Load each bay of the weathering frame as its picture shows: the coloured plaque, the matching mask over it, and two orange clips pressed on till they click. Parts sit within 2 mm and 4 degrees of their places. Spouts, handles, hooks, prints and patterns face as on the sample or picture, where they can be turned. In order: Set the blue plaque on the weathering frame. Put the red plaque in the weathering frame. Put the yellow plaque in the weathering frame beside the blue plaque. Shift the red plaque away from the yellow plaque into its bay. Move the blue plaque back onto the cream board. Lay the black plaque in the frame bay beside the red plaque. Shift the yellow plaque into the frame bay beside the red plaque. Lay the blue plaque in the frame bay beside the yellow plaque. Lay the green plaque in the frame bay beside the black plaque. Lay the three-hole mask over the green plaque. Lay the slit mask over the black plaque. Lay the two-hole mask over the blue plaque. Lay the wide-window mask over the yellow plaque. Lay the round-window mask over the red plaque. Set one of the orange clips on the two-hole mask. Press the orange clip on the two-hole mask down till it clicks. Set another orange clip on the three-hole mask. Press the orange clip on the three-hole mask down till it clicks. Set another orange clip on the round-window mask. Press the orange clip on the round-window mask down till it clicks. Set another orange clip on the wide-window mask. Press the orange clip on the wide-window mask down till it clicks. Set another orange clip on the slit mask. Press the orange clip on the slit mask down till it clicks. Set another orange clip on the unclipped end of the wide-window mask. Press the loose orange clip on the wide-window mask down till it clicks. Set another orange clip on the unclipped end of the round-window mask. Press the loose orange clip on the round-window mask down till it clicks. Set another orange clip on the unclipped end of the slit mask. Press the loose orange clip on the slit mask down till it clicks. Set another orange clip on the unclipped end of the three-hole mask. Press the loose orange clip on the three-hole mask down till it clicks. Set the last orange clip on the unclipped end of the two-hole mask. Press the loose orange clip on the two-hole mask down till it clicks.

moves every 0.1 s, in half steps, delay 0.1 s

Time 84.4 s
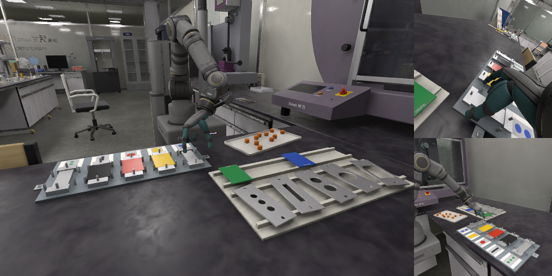C521 R496565401515594469408501461047t513499604i513580605m506536562e476476480

R644500498
R642500499
R642500499500496500500
R642500499
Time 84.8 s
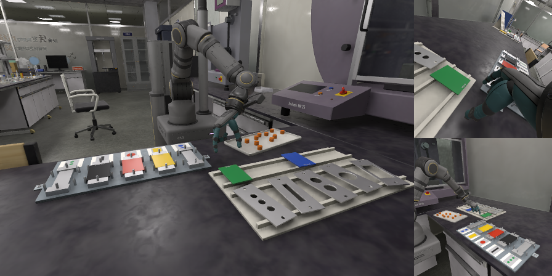C521 R519565401515594469408501460047t513499604i513580605m506536562e483482471

R642500499
R642500499498498500500
R642500499498496500500
R640500499
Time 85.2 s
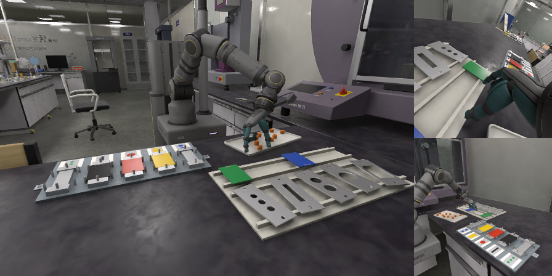C521 R541565400515594469409501459047t513499604i513580605m506536562e495491465

R635502498500496500500
R615508499
R586516500
R554520501
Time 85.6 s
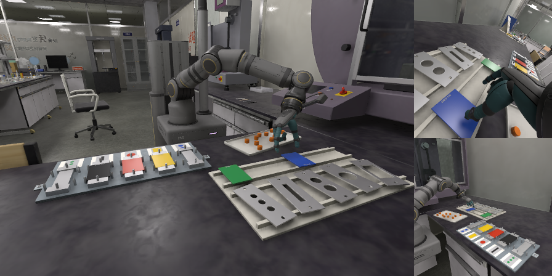C521 R563566400514594470410500457047t513499604i513580605m506536562e510506464

R529520499
R512516499
hold
hold
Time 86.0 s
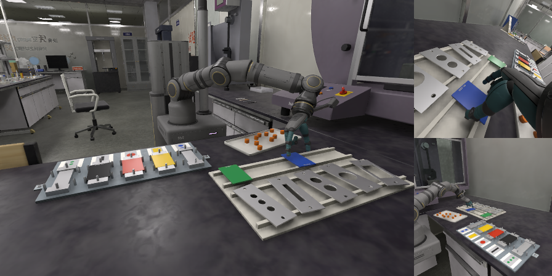C521 R570569401515594469410500457047t513499604i513580605m506536562e517515465

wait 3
R498498499
R496498499
hold
R496498499
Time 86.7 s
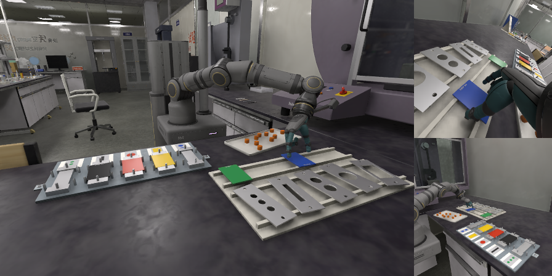C521 R570569400515594469410500456047t513499604i513580605m506536562e517515465

hold
hold
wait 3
R498512499
R498524499500500498500
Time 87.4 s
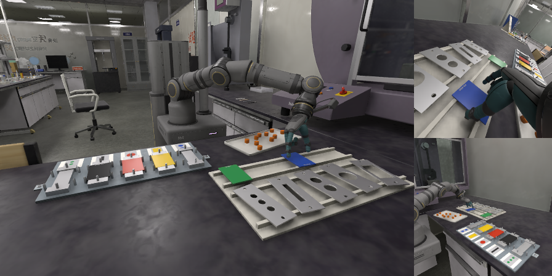C521 R570569400515594469410500457047t513499604i513580605m506536562e517515465

R498530499
R498528499
hold
R498510500
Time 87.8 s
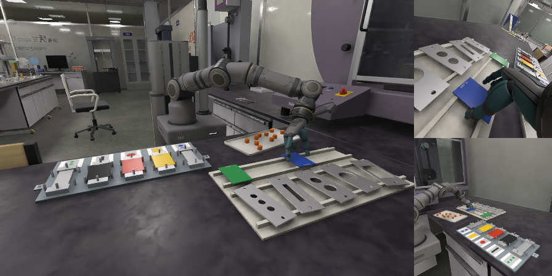C521 R570573400516594469410501456047t513499604i513580605m506536562e517516464

hold
hold
hold
Rt500503500i500497500
Rt500505500i500495500
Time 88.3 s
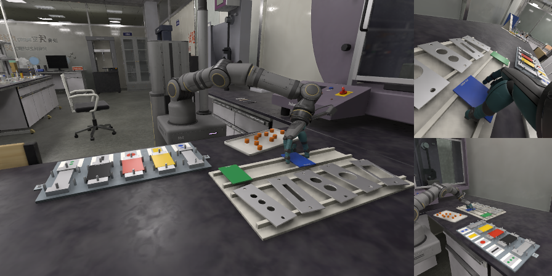C521 R570575400516594469410501457047t513499604i513580605m506536562e517516464

Ri500495500
R498498499t500505500i500495500
Rt500505500i500495500
Ri500495500
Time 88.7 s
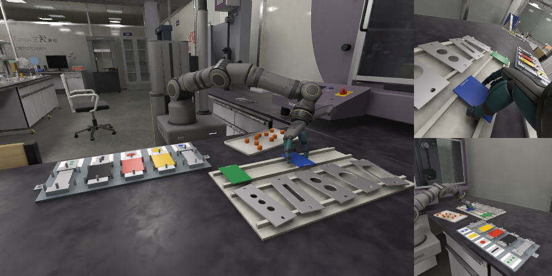C521 R570575400516594469410501457038t513504604i513574605m506536562e517516464

Rt499500500i500499500
Rt500505500i500494500m500500499
Rt501511500i501489500m500500497
Rt502514499i501486499
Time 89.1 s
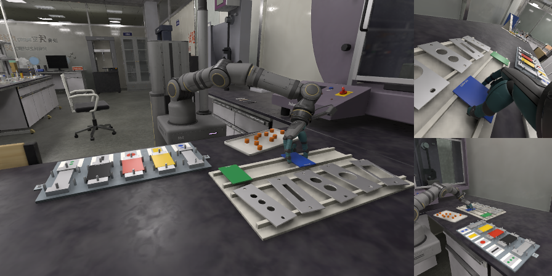C521 R570575400516594469410501457037t512505604i513572605m506536562e516516464

R498494500m500500497
R492474500t501515499i501485499m500500497
R482450500
R448442504500498500500m500500497
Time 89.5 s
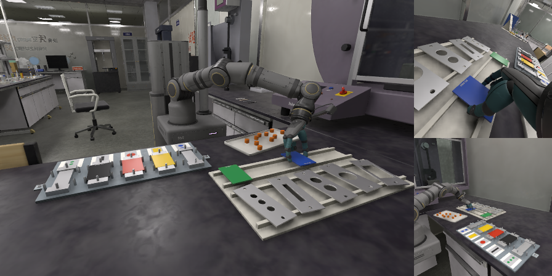C521 R569573400516594469410501456035t513506604i513571605m506536558e516516464

R410446509
R378464513
R360480515500498502500m500500498
R354492519
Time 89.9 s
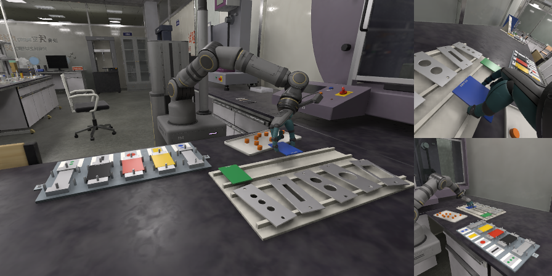C521 R556565401516594469410501455035t513506604i513571605m506536555e506501463

R352498519502496501500
R350500520m500501499
R350500518502496501500
R352500517
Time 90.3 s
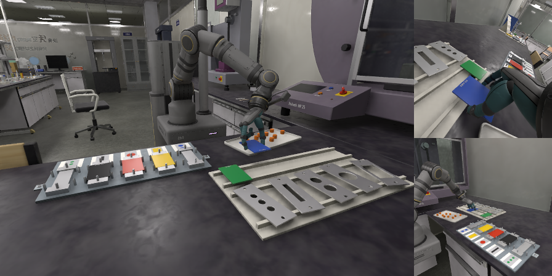C521 R533565404517594469411501454035t513506604i513571605m506537554e490486468

R352500517500498502500
R354502519500498502500
R354502519500498502500
R358504518
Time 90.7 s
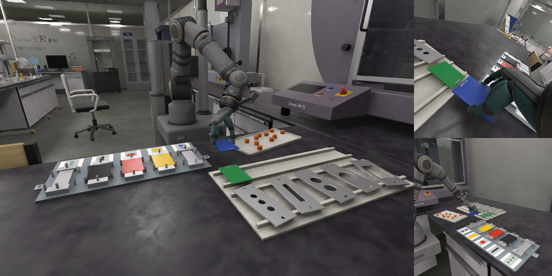C521 R510565407517594469412500452036t513506604i513571605m506537553e479477479

R366506516502498501500
R392512512
R422518509
R454522505500498500500
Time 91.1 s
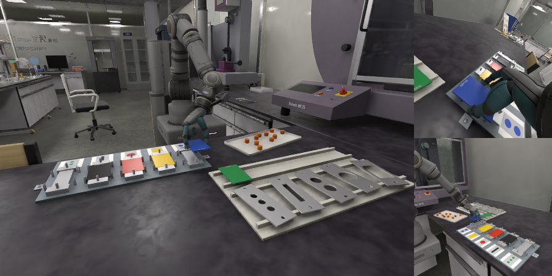C521 R491566409517594470413500451036t513506604i513571605m506537553e474472489

R476522502
hold
hold
hold
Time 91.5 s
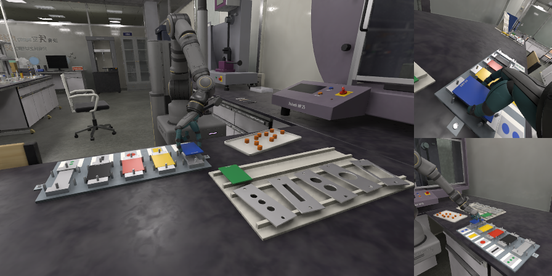C521 R486569410517594470413500450036t513506604i513571605m506537553e473472490

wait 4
R502500500
hold
hold
hold
R500500498
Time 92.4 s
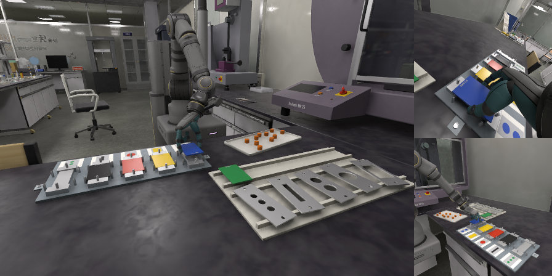C521 R487569410517594470413500450036t513506604i513571605m506537553e473472489

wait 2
R498508499500506502500
R498514499501510504500
R498522499
R500524500
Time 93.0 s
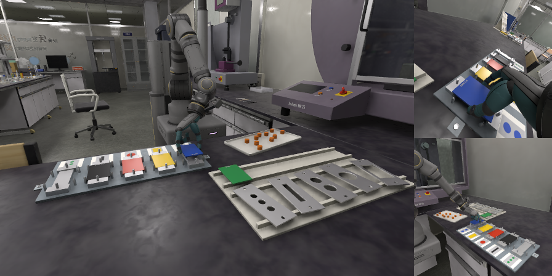C521 R486570410515594470412499453036t513506604i513571605m506537553e474473488

R500522500
R498518500
R498514499
R498510499
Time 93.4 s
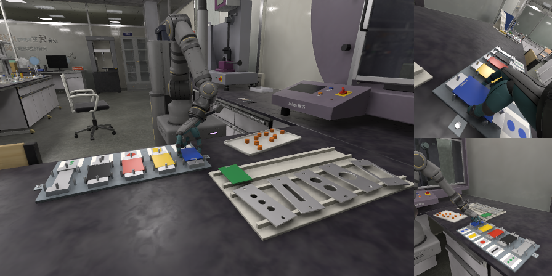C521 R486574410514594470411499454036t513506604i513571605m506537553e474474484

hold
R500504500
hold
hold
hold
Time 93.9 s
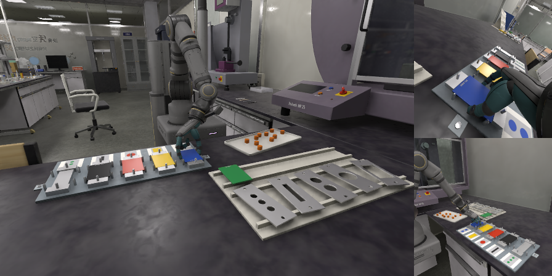C521 R486575410514594470411499454036t513506604i513571605m506537553e474474483

Rt501511500i500489499m500501499
Rt500504500i500496500m500500499
R500500498t500499500i500501500m500499500
Ri500501500m500499501
Rt500498500i500502500
Rt500498500i500502500
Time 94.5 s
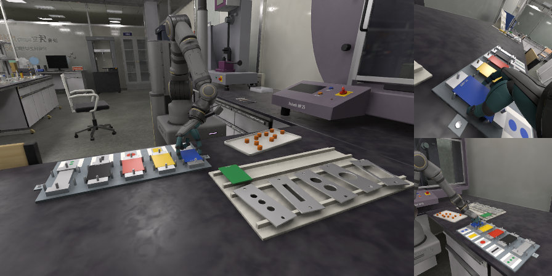C521 R486575410514594470411499454039t513504604i513573605m506537554e474474483

Rt500494500i500506500m500500501
Rt500495500m500500505
Rt500497500
Rm500500505
R500496500m500500504
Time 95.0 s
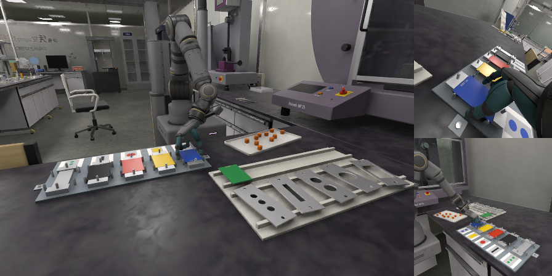C521 R486575410514594470411499454046t513499604i513579605m506537558e474474483

R503476497m500500504
R510454491500502500500t499500500
R533444467500504500500
R559448445500506498500
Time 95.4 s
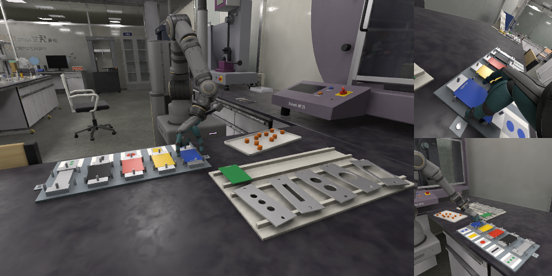C521 R487571409514594470411499455046t513499604i513579605m506537562e474474485

R583464425501508498500
R595480415500508498500
R598490411500508498500
R597496409500508498500
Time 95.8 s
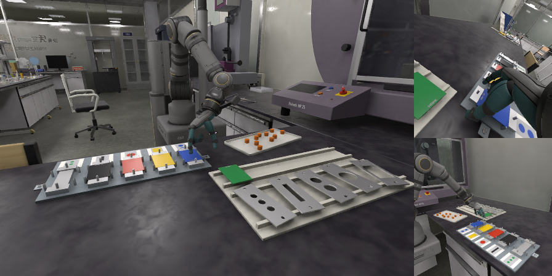C521 R499565398513594470409499458046t513499604i513579605m506537562e476477478

R596502411500508498500
R589506417500508498500
R571514436
R549518455498504500500
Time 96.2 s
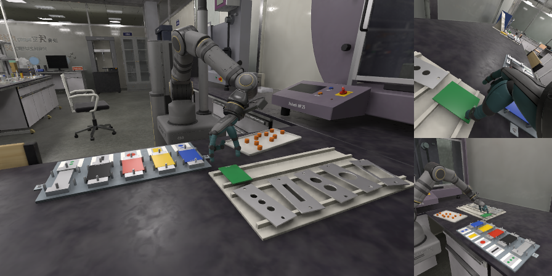C521 R514566384513594469407500462046t513499604i513579605m506537562e482487464

R526520473
R511518487
R505514495
hold
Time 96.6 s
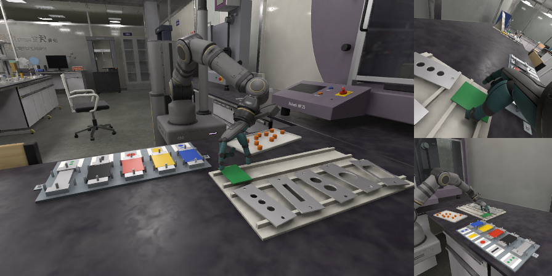C521 R519569380512594469407500464046t513499604i513579605m506537562e487494458

hold
hold
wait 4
R498512499500500498500
R496524499
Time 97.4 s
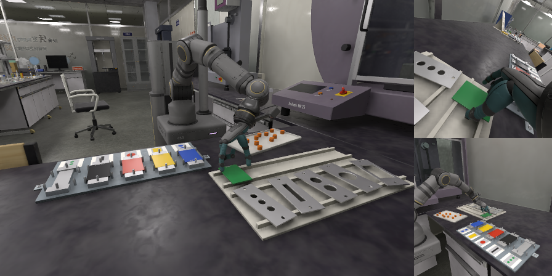C521 R519569379512594468407500464046t513499604i513579605m506537562e487495458

R496530499
R496528501500500498500
hold
R498510500
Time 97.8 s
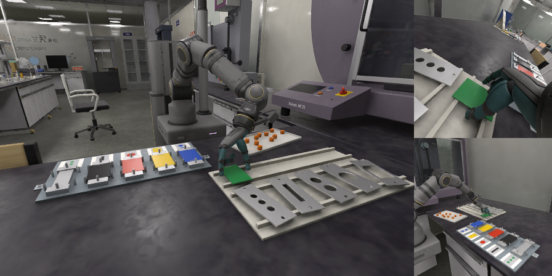C521 R519573379513594468407500464046t513499604i513579605m506537562e488496457

hold
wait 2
Rt500503500i499497500
Rt500505500i499495500
Rt500505500i500495500
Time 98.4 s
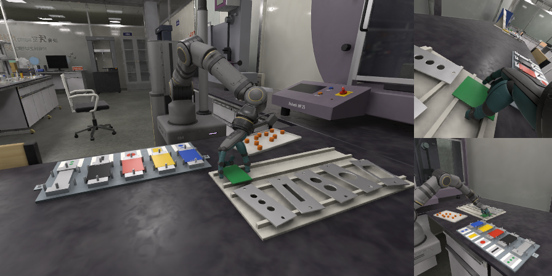C521 R519575379513594468407501464046t512499604i513579605m506537562e488496457

Rt500505500i500496500
Rt500505500i500496500
Ri500495500
Rt500500501i500499500
Rt501505500i501495500m500500499
Rt501511500i501490500m500500497
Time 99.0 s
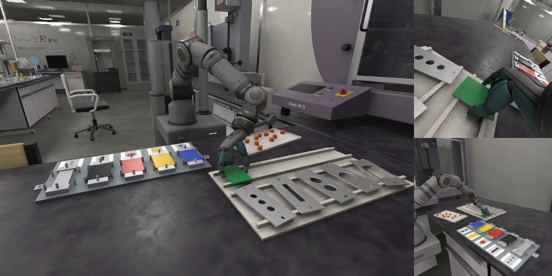C521 R519575379513594468407501464037t512505604i512573605m506537562e488496457

Rt501515499i501486499
R498496500t500513499m500500497
R492472500t500514499i501485499m500500497
R477448499
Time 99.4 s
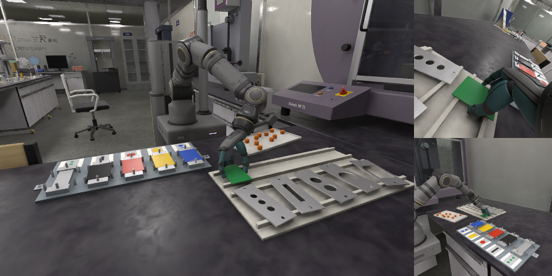C521 R519574379513594468407501464035t513507605i513571605m506537559e488496457

R438440499m500500497
R401448497i501486499
R368468497
R353484496m500500498
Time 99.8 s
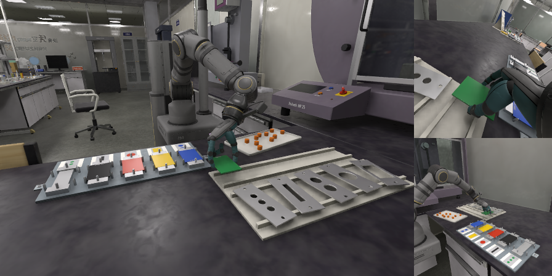C521 R509566379513594468407501463035t513507605i513571605m506537556e483491460

R347494498
R345496498
R345498496t501514499m500501498
R345498496500500502500
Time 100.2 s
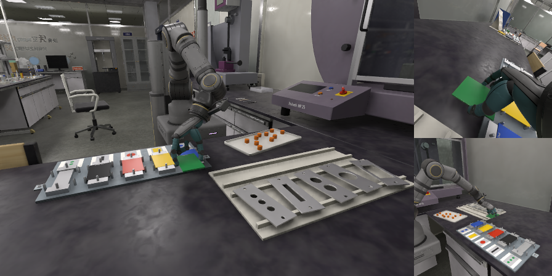C521 R485565379513594468407501463035t513507605i513571605m506537554e473484466

R345500496
R345498498
R345500498
R345498498
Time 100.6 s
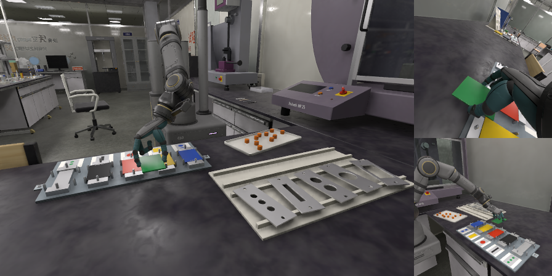C521 R461565378513594468407500463035t513507605i513571605m506538553e466481470

R345498496
R345498496
R345500498
R345500498
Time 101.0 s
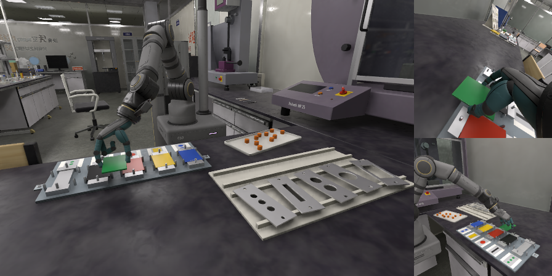C521 R437565378513594468407500463035t513507605i513571605m506538553e458481472

R349502497
R355504496
R380510498
R409518499
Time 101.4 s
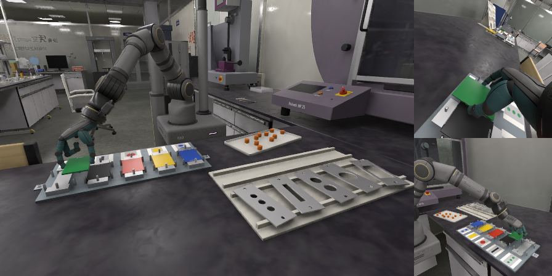C521 R413565377513594469407501463035t513507605i513571605m506538553e449485471

R446522499
R473522498
hold
R498508500
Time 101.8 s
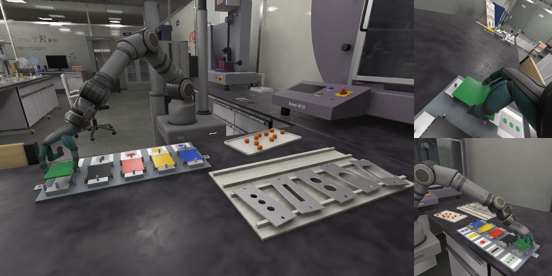C521 R404569377513594468407500463035t513507605i513571605m506538553e443488470

hold
hold
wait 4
R502498500
hold
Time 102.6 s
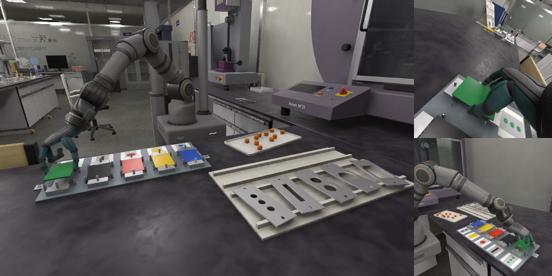C521 R404569377513594468407500463035t513507605i513571605m506538553e443489469

hold
R500506500
R500514500500500502500
R500520500
R500522500
R500520500
